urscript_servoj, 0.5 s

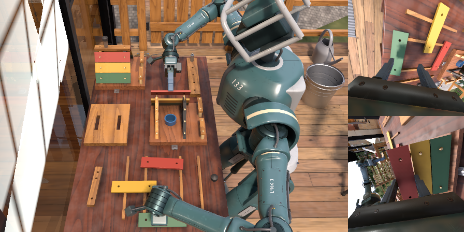R joints 76 85 -93 126 -43 49 12, 324 -179 147, -1 84 -54, 2 -54 -84, 45. L joints 95 85 -108 116 -73 67 24, 357 317 86, -1 -40 -92, -1 -92 40, 62. Torso joints 386. Base. Camera 338 874 1098, -2 -69 -72, -100 1 2
servoj([1.3246, 1.4783, -1.6161, 2.1910, -0.7534, 0.8468, 0.2057]) # right
rq_move(151) # right
servoj([1.6561, 1.4796, -1.8803, 2.0169, -1.2767, 1.1745, 0.4158]) # left
rq_move(110) # left
set_torso([0.386])
set_base([0.000, 0.000, 0.0000])

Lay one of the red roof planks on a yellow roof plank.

servoj([1.3152, 1.4555, -1.6212, 2.1912, -0.7682, 0.8219, 0.2155]) # right
rq_move(174) # right
